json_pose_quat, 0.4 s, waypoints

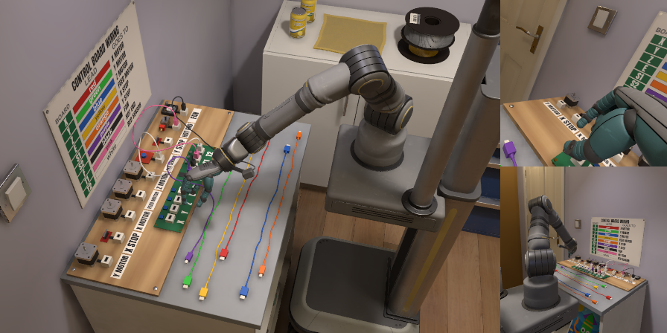R 493 332 980, 16 48 -86, 87 34 36, 12, tips 13 21 105, 13 56 106, 5 37 62. Base. Camera 164 1054 1960, 17 -66 -74, -97 -24 0
{"arm": {"position": [0.493, 0.332, 0.980], "rotation": [0.061, -0.513, -0.817, -0.256], "gripper": 0.012, "thumb": [0.013, 0.021, 0.105], "index": [0.013, 0.056, 0.106], "middle": [0.005, 0.037, 0.062]}, "base": [0.000, 0.000, 0.000]}

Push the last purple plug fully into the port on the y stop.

{"arm": {"position": [0.483, 0.373, 0.956], "rotation": [0.175, -0.608, -0.719, -0.289]}}
